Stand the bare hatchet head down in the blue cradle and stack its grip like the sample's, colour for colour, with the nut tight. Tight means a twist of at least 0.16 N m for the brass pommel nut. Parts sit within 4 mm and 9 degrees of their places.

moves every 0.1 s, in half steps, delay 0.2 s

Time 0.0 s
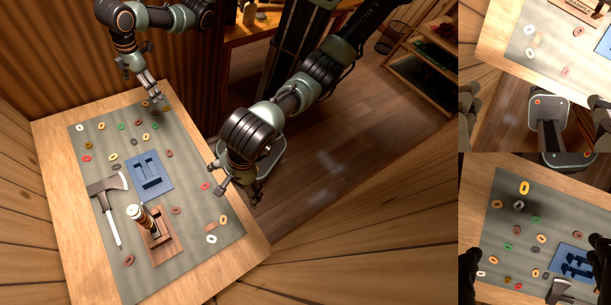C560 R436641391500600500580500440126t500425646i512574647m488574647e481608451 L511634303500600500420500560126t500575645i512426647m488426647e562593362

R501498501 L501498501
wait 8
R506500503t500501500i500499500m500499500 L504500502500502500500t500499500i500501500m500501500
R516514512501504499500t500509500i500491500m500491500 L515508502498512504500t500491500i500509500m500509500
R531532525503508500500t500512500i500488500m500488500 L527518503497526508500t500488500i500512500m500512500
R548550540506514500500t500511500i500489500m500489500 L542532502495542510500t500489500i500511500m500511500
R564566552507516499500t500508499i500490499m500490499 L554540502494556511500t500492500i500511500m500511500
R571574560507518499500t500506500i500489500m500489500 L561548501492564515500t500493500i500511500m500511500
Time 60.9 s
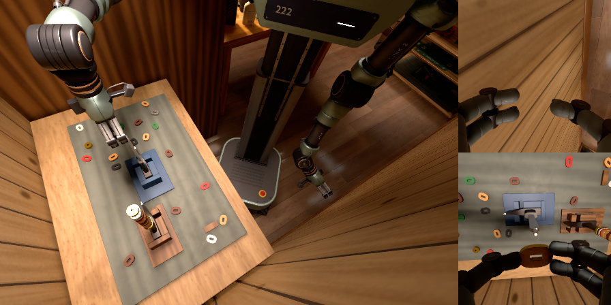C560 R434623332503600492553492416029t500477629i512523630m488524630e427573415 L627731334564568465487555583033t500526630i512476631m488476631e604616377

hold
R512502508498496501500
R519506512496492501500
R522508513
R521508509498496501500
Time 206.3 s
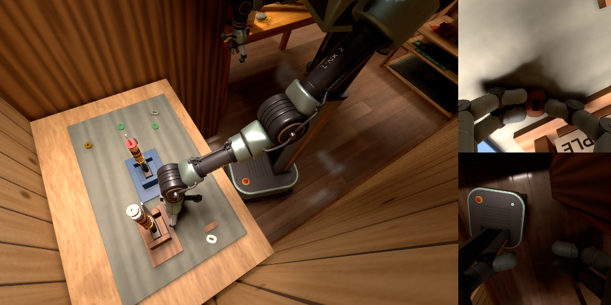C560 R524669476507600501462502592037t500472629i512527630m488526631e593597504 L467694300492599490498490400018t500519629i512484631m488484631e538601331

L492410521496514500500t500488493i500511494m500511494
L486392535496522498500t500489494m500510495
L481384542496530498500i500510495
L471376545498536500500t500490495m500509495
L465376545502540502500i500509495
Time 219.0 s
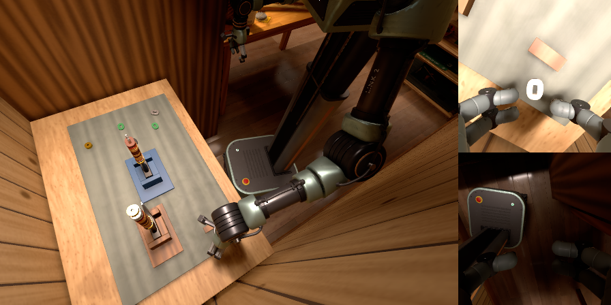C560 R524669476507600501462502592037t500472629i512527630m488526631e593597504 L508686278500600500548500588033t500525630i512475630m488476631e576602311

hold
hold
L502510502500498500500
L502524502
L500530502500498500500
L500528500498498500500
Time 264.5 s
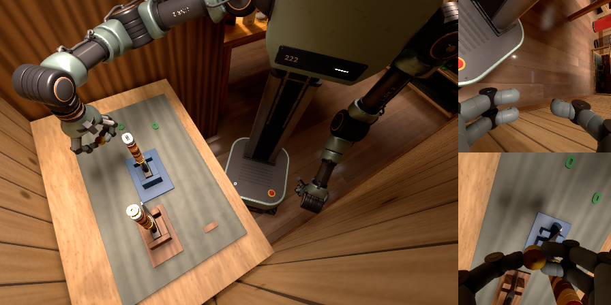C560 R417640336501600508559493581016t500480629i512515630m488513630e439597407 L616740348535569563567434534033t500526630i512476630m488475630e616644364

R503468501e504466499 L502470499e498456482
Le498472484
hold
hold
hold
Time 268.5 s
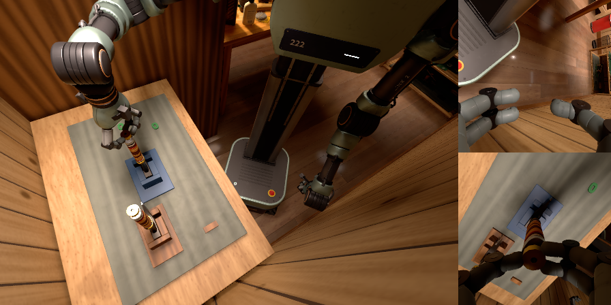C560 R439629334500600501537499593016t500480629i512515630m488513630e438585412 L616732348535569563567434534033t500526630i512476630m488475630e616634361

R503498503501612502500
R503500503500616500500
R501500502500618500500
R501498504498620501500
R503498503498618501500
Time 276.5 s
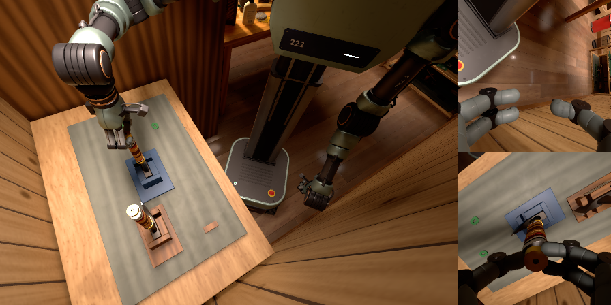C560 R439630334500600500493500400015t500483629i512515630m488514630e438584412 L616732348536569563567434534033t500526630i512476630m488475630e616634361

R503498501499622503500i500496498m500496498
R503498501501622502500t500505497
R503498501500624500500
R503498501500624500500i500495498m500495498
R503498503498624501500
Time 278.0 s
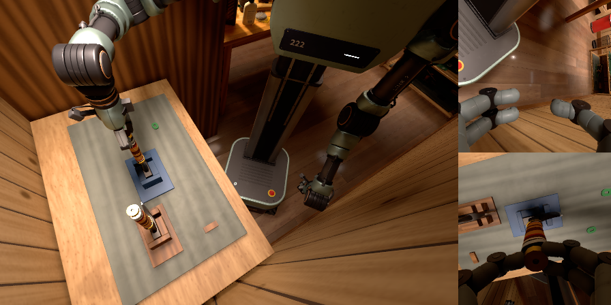C560 R440630334500600500466500594015t500483629i512515630m488515630e438584412 L616732348535569563567434534033t500526630i512476630m488475630e616634361

R503498501500446500500t500498500i500501500m500502500
R501498504500408500500t500497500i500503500m500503500
R501498504500390500500t500497499i500504500m500504500
R503496503500386500500
R503496501499384498500
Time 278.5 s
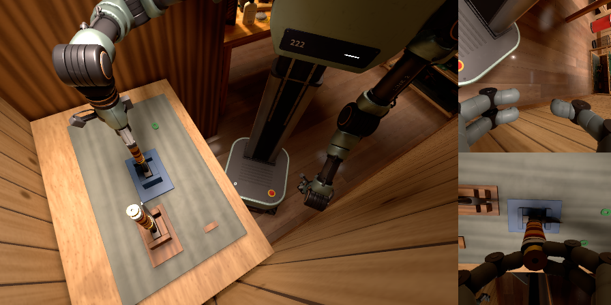C560 R439630334500600501435499576019t500480629i512517630m488516630e438585412 L616732348535569563567434534033t500526630i512476630m488475630e616634361

R503498501500382500500m500502500
R501498502500384500500t500500501i500501500
R503498503500386500500
R503496503500386500500
R503498501500386500500
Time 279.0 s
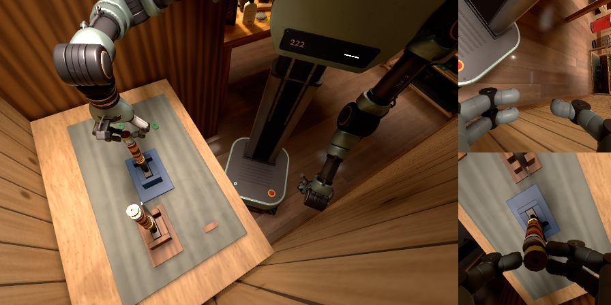C560 R439630334500600500401500484024t500478629i512520630m488520631e438584412 L616732348535569563567434534033t500526630i512476630m488475630e616634361

R503498501500384500500
R503498501500384500500
R503496501500386500500
R501496502502384499500
R501498502502386499500
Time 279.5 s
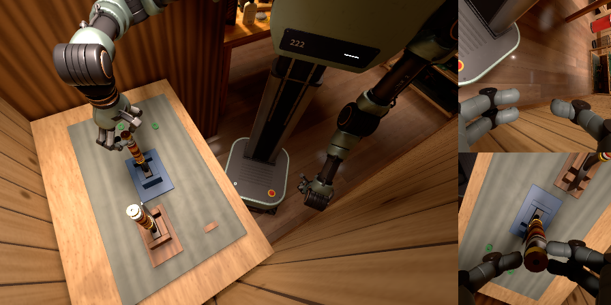C560 R439630334500600500462500408025t500478629i512520631m488520631e438584412 L616732348535569563567434534033t500526630i512476630m488475630e616634361

R503498503500386500500
R503498503500386500500
R503496503500384500500
R503498501500386500500
R503498501500384500500
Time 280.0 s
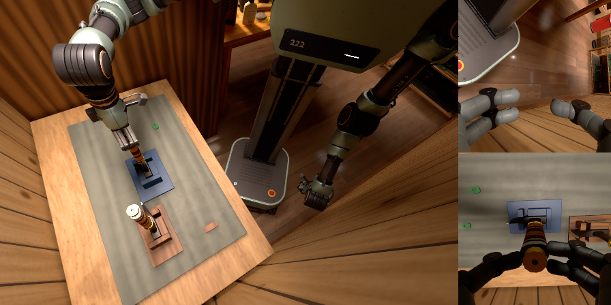C560 R439630334500600501560500420025t500478629i512520631m488520631e438584412 L616732348535569563567434534033t500526630i512476630m488475630e616634361

R503498503500384500500
R503496503500384500500
R503496501500386500500
R503498501500384500500
R503498501500384500500
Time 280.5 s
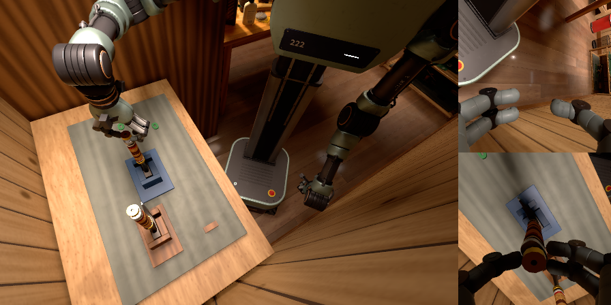C560 R439630334500600500600500508025t500478630i512520631m488520631e438584412 L616732348536569563567434534033t500526630i512476630m488475630e616634361

R503498503500384500500
R503498503500386500500
R503498503500390500500
R503496501500432500500
R503496501500472500500
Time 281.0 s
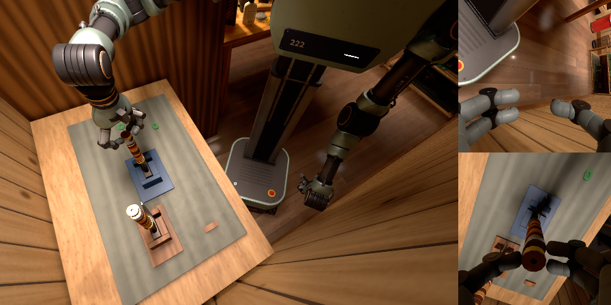C560 R439630334500600500544500590025t500478630i512520631m488520631e438584412 L616732348535569563567434534033t500526630i512476630m488475630e616634361

hold
hold
R501498504501516502500t500505500i500496500m500496500
R501498504501536502500t500506500i500495500m500495500
R503498501498572501500t500501500i500495500m500495500
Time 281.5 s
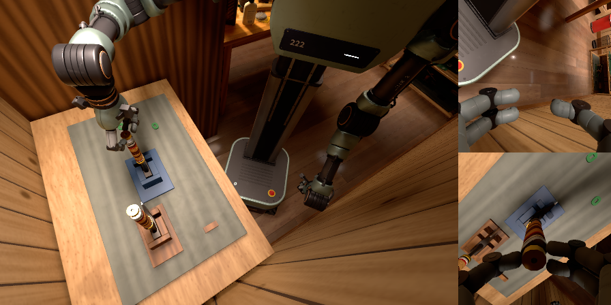C560 R439630334500600500514500599025t500478630i512520631m488520631e438585412 L616732348535569563567434534033t500526630i512476630m488475630e616634361

R503498501498602501500t500501498i500499499m500499499
R503498503500618500500t500507495i500495497m500495497
R503498503500622500500t500514492i500492495m500491495
R503496501500622500500t500514492i500490495m500490495
R503496501498622501500t500513492i500489494m500489494
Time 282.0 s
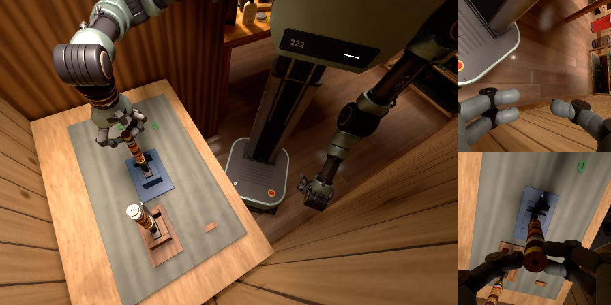C560 R439630334500600500574500568018t500481629i512516630m488516630e438585412 L616732348535569563567434534033t500526630i512476630m488475630e616634361

R503494501499622503500t500513493i500488495m500488495
R503494503501624502500t500511495i500490496m500490496
R504496500500622500500t500512494
R503496501498620501500t500511494i500492496m500491496
R503496503498624501500t500507496i500495498m500494497
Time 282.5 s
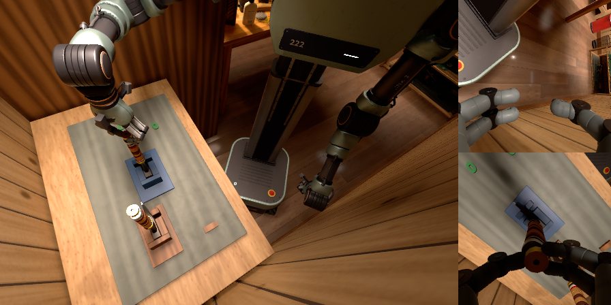C560 R439630334500600501594500466014t500484629i512515630m488515630e438585412 L616732348536569563567434534033t500526630i512476630m488475630e616634361

R503496503500624500500t500506497m500495498
R504496500500620500500
R504496500501620502500t500507496m500494497
R503496501501624502500t500507497i500496498m500495498
R503498501498622501500t500507496i500495498m500495497
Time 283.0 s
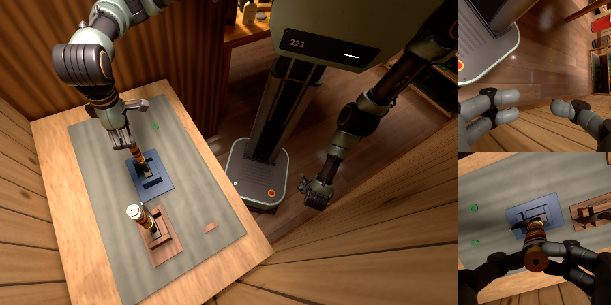C560 R439630334500600500515500401015t500483629i512515630m488515630e438584412 L616732348536569563567434534033t500526630i512476630m488475630e616634361

R503498501498624501500
R503496503500624500500
R503496501500622500500
R501496502501624502500t500506497i500496498m500495498
R503496503501620502500t500507496i500495497
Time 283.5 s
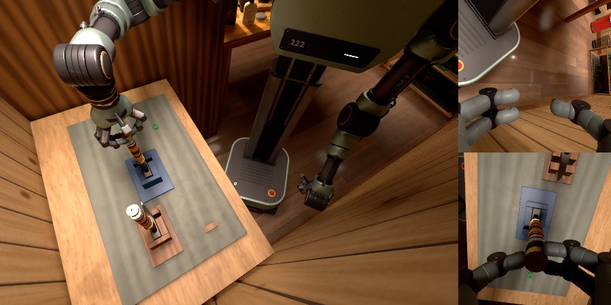C560 R440630334500600500419500441015t500483629i512515630m488515630e438585412 L616732348535569563567434534033t500526630i512476630m488475630e616634361

R503498503498622501500t500506497i500495498
R503498503498624501500t500507496m500494497
R501496504500624500500
R503496501500624500500
R503498501500614500500i500494497
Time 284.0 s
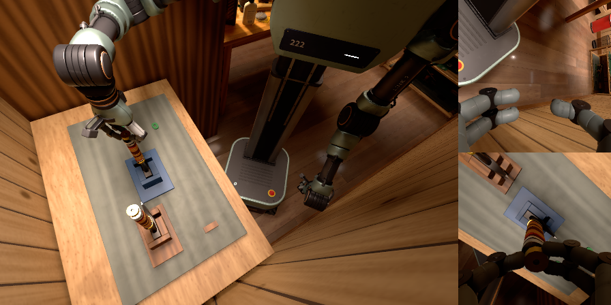C560 R439630334500600500410500544015t500483629i512516630m488515630e438584412 L616732348535569563567434534033t500526630i512476630m488475630e616634361

R503496503501574502500
R503496503501528502500t500506498i500495498m500495498
Rt500505498i500496498m500496498
hold
Rt500504498i500497499m500497499
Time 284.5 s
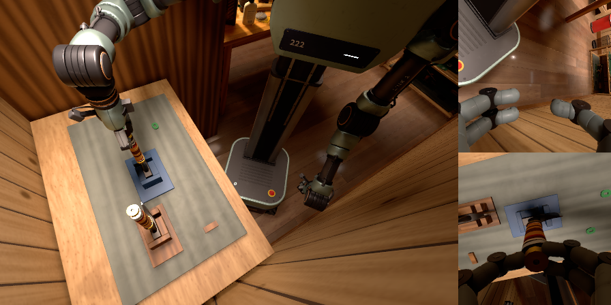C560 R439630334500600501466499594015t500483629i512516630m488515630e439586412 L616732348535569563567434534033t500526630i512476630m488475630e616634361

R503498503498494501500t500501499i500499499m500499499
R503498503500482500500t500499500i500501500m500501500
R501496504500446500500t500498500i500502500m500502500
R503496501500410500500t500497500i500503500m500504500
R503498503500392500500t500497500i500503500
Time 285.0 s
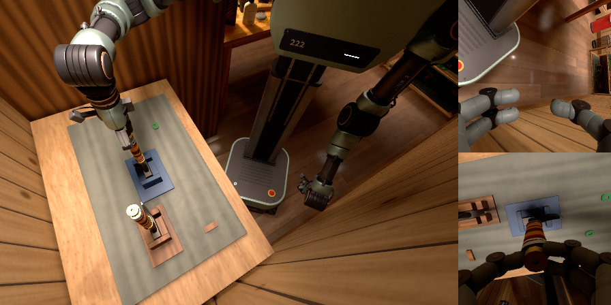C560 R440630334500600501457499590018t500481629i512517630m488516630e438585412 L616732348535569563567434534033t500526630i512476630m488475630e616634361

R503498503502384499500
R501498504500386500500
R503498501500386500500m500501500
R503496501500386500500
R503496501500386500500
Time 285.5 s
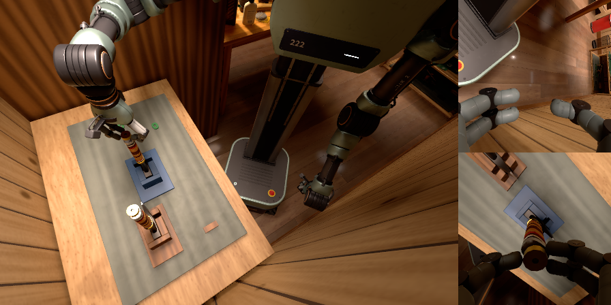C560 R439630334499600500401499515025t500478629i512520631m488520630e438585412 L616732348536569563567434534033t500526630i512476630m488475630e616634361

R501496502500384500500
R503498503502384499500
R503498501502384499500
R503498501500386500500
R501498502500384500500
